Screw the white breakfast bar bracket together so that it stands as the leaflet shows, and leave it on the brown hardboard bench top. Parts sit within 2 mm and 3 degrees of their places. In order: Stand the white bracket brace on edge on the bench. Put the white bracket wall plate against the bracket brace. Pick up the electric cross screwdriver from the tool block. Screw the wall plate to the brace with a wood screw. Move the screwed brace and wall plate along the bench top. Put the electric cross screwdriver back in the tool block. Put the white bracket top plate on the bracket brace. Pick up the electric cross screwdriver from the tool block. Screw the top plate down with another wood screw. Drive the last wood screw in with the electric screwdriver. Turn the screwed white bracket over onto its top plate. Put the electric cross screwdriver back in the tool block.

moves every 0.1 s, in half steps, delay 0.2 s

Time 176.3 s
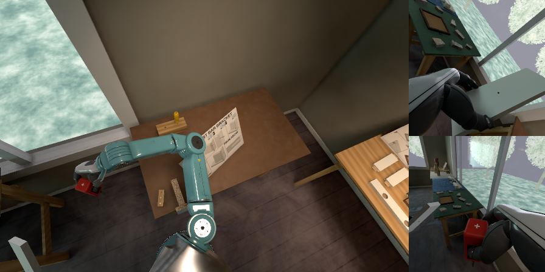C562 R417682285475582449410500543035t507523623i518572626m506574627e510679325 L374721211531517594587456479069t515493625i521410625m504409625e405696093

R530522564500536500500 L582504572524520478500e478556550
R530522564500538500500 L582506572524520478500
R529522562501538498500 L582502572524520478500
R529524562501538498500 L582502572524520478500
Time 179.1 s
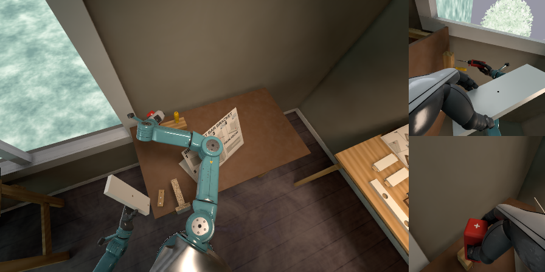C562 R457716382460582541574503568035t507523623i517572626m505574626e527688326 L451720275556427538513462408069t515493625i521410625m504409625e407737167

R522518557502534501500
R517514545500528500500
R511508531500520500500
R505502516502512501500
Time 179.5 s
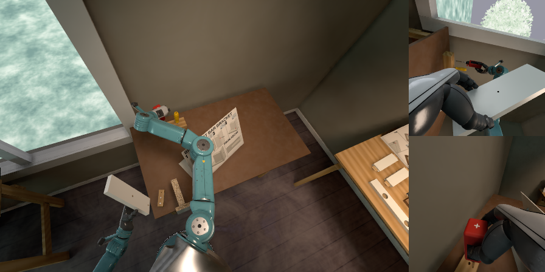C562 R463721395472582550589502546035t508523623i517572626m505574626e518690326 L451720275556427538513462408069t515493625i521410625m504409625e407737167

hold
hold
hold
hold
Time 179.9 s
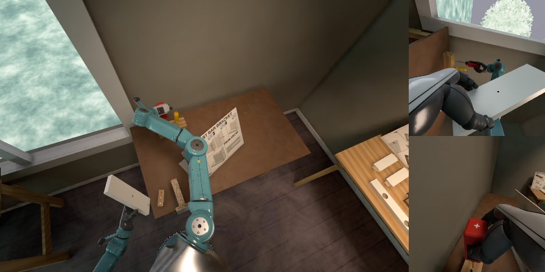C562 R465722399477582553593502536035t508523623i517572626m505574626e513690326 L451720275556427538513462408069t515493625i521410625m504409625e407737167

R498514499
R496528501
R496536501
R498536499
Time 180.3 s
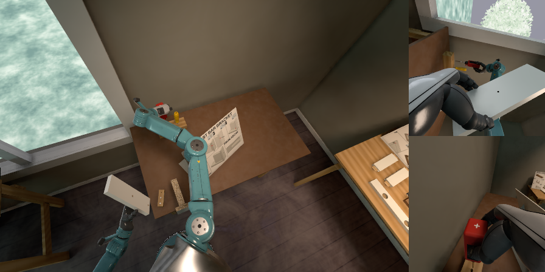C562 R464725400477582553593502537035t508523623i517572626m505574626e512691326 L451720275556427538513462408069t515493625i521410625m504409625e407737167

R500540500
R500546500
R501550498
R501550498
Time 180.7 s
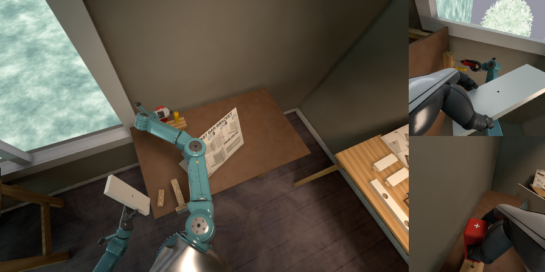C562 R464733400477582553593502537035t508523623i517572626m505574626e512694325 L451720275556427538513462408069t515493625i521410625m504409625e407737167

R501540498
R501528498
hold
R502502501
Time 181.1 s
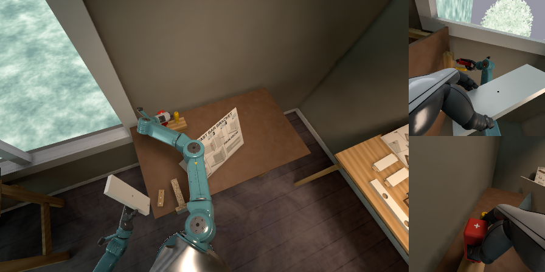C562 R464743400477582553593502537035t508523623i517572626m505574626e511697325 L451720275556427538513462408069t515493625i521410625m504409625e407737167

hold
R501498498t511543481i503470489
hold
hold
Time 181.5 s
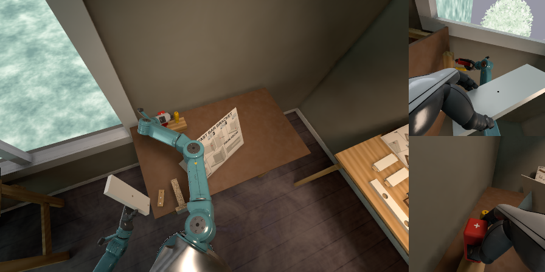C562 R464744400477582553593502537035t508523623i519572626m505574626e511698325 L451720275556427538513462408069t515493625i521410625m504409625e407737167

hold
hold
R504496501
hold
hold
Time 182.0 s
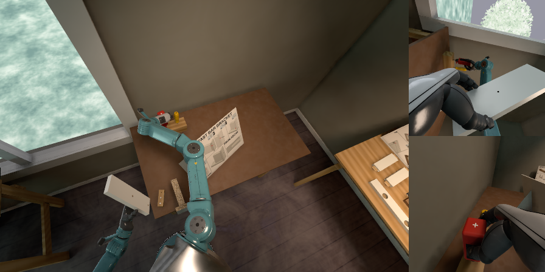C562 R464744400477582553593503537035t510523623i524571626m506574626e511698325 L451720275556427538513462408069t515493625i521410625m504409625e407737167

hold
Rt505524494i497485496m499491498 Lt503454488m501518498
Rt501500500i500499500m500499500
Rt500499500i501501500m500501500
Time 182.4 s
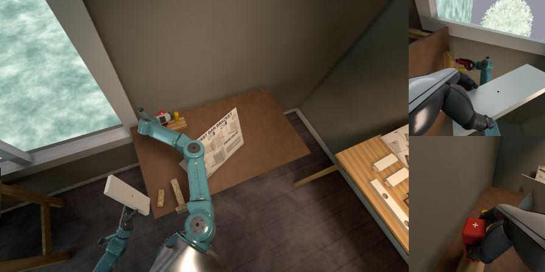C562 R464744400477582553593503537036t510522623i523571626m506574627e511698325 L451720275556427538513462408069t515493625i521410625m504409625e407737167

Rt500499500i502502500m500502500
Rt500500499i501502500m500503500
Rt500499500i500502500m500503500
Rt502492500i499507499m500507499
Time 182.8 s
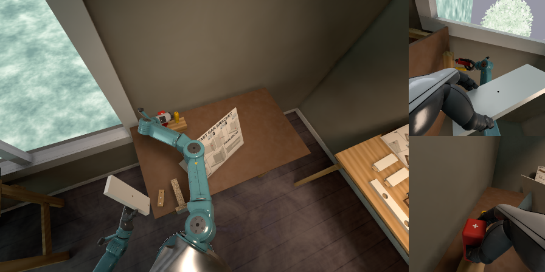C562 R464744400477582553593502537041t510519623i524574626m506577627e511698325 L451720275556427538513462408069t515494624i521410625m504409625e407737167

Rt504488501i498511500m499511499
Rt504489501i498511500m498509499
Rt503494501i498506500m498504499
Rt502498500m499500499
hold
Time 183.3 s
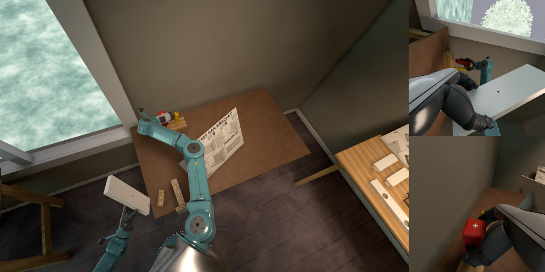C562 R464744400477582553593502537063t513508624i522585626m505587626e511698325 L451720275556427538513462408069t515494624i521410625m504409625e407737167

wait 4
R498502499
hold
hold
hold
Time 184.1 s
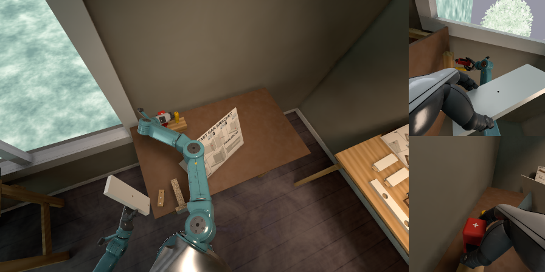C562 R464744400477582553593502537064t515507624i522586626m504587625e511698325 L451720275556427538513462408069t515494624i521410625m504409625e407737167

R506482487t500495500i500506499m500505500 L499498502499498496500
R512462476t500489500i500511499m500511500 L501498503499494491500
R514448469t500484500i499513500m500515500 L506500500497492491500
R515446465497500501500t501487499i500512500m500513500 L511502499497494491500
R515450459494502505500i500507500
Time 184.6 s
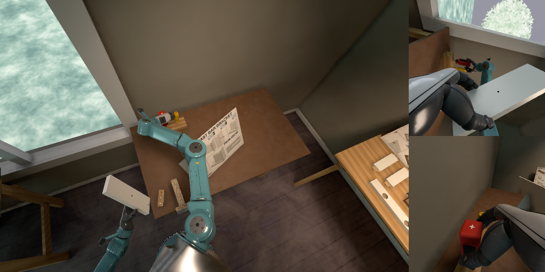C562 R465740397477582553593502537074t515503624i522591625m504592625e514697325 L451720276553425540514461409069t515494624i521410625m504409625e408739167

R514456456490504512500
R510472457481504519500t500499500i500501500 L500498500500500500500
R505488459476506524500
R502496461474508528500
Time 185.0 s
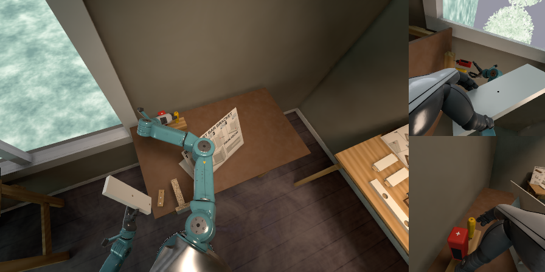C562 R468730389474582551593507535096t516490624i521604625m504604625e522693326 L452720276549424542514459410069t515494624i521410625m504409625e412742166

R502498461474508528500 L500500500
R503498459474506528500
R503498459474506528500
R502498461474506528500
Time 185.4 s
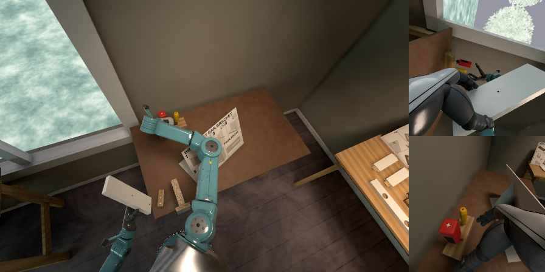C562 R468728380460584538591531528096t515489624i521603625m504604625e528691325 L452720276549424543514459410069t515494624i521410625m504409625e412742166

R502498461474506528500
R503498459474506528500
R503498459474508528500
R501496456473508525500
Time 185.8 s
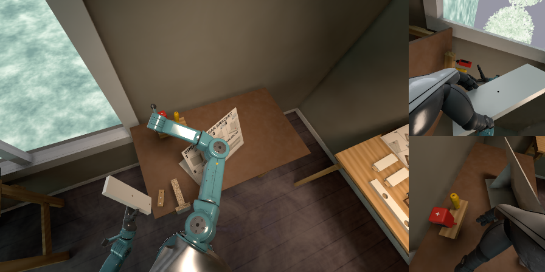C562 R468728369443579524582555514096t515489624i521603625m504604625e538688323 L452720276549424543514459410069t515494624i521410625m504409625e412742166

R501494456472510523500
R500492454471512520500
R499490451469512518500
R497488449468512515500
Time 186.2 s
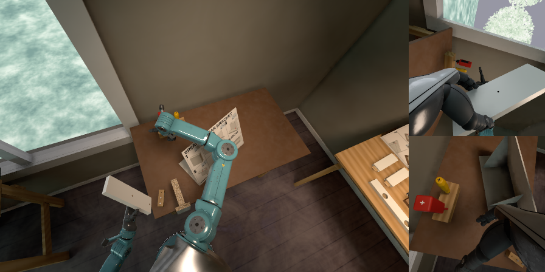C562 R467727361432572516572569499096t515489624i521603625m504604625e544687322 L452720276549424543514459410069t515494624i521410625m504409625e412742166

R495486448467514511500
R495482448467516506500
R494480448465516504500
R493478449466516500500
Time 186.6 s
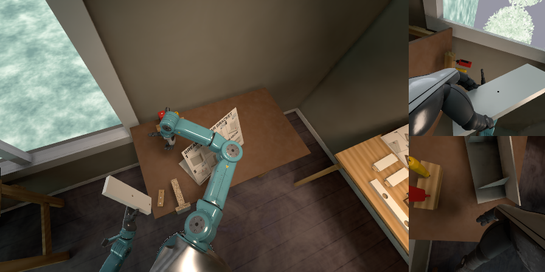C562 R466724349425566507562573473096t515489624i521603625m504604625e548685320 L452720276549424543514459410069t515494624i521410625m504409625e412742166

R493476449465516497500
R492474451466516495500
R492474451467516492500
R492476451467516492500
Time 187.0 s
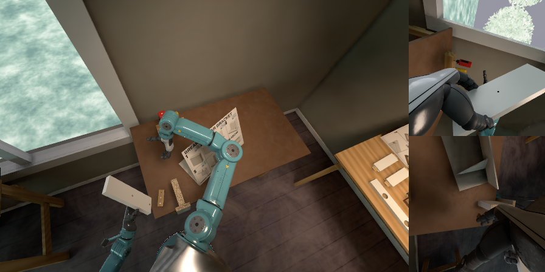C562 R465719339425566501558566451096t515489624i521603625m504604625e547685321 L452720276549424543514459410069t515494624i521410625m504409625e412742166

R490476453467516492500
R492474453467514492500
R492474453467514492500
R492476451467516492500
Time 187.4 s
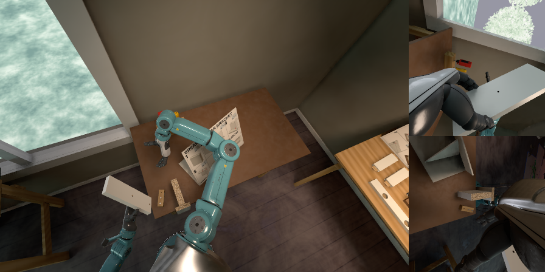C562 R463714327429570492553546428096t515489624i521603625m504604625e543686322 L452720276549424543514459410069t515494624i521410625m504409625e412742166

R492476451466516494500
R492476453466516494500
R492474453467516492500
R492476453467516492500
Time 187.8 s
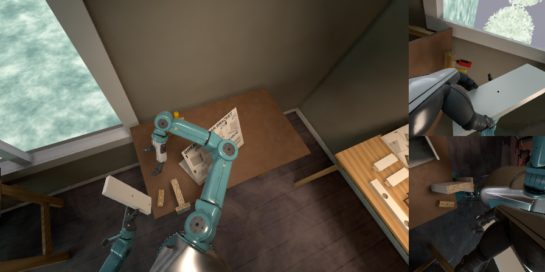C562 R461709318431571485546527415096t515489624i521603625m504604625e543686322 L452720276549424543514459410069t515494624i521410625m504409625e412742166

R492476451467516492500
R492476451467516492500
R492476451466516494500
R492476453466516494500
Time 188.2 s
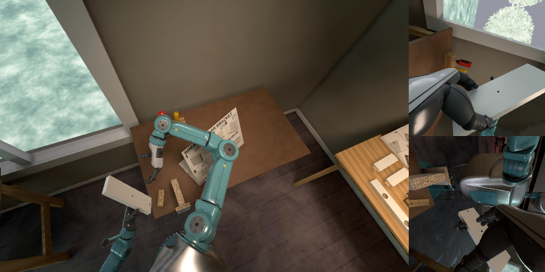C562 R459703306433570475535499406096t515489624i521603625m504604625e544686322 L452720276549424543514459410069t515494624i521410625m504409625e412742166

R494476454467516492500
R494476454467514492500
R493478456469514492500
R494482465475512494500
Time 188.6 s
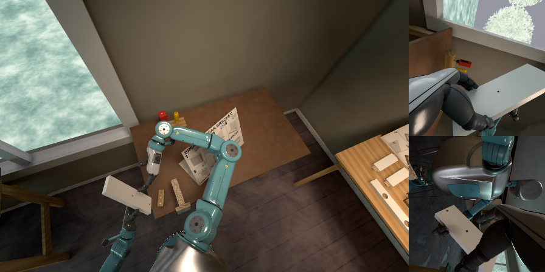C562 R457698296434567466523475406096t515489624i521603625m504604625e547685320 L452720276549424543514459410069t515494624i521410625m504409625e412742166

R497488476482508496500
R500494487492504499500
hold
hold
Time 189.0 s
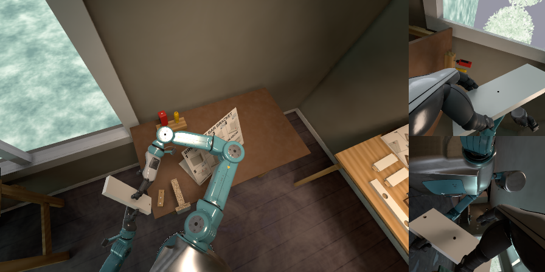C562 R456694289433564461514460410096t515489624i521603625m504604625e550684319 L452720276549424543514459410069t515494624i521410625m504409625e412742166

hold
R482514490t500504501i500496500m500495500
R467528479i500496500 Lt504454488
R462534475t500504501i500498500
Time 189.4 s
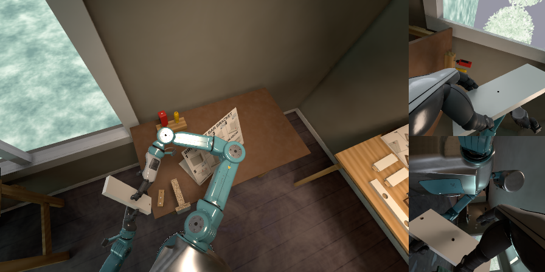C562 R456694289433563461514459410096t515489624i521603625m504604625e550684319 L452720276549424543514459410069t515494624i521410625m504409625e412742166

R464534476t500511502i500499500m500498500
R469530480t500501500i500506498
R474526483t500503500i500506498m500498500
R484516491t500514501i500498500m500494500
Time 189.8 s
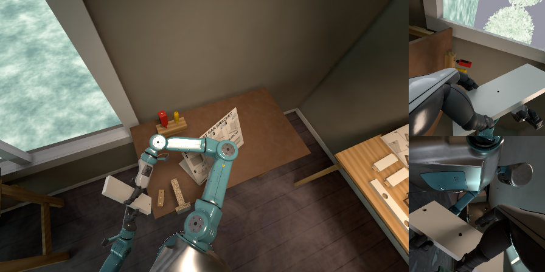C562 R448701284433563461514459410084t515498626i521594628m504599625e544688322 L452720276549424543514459410069t515494624i521410625m504409625e412742166

Rt500497499i500504498m500501500
Ri500505498
Rt500491498i500507497
Rt500496499i501506497
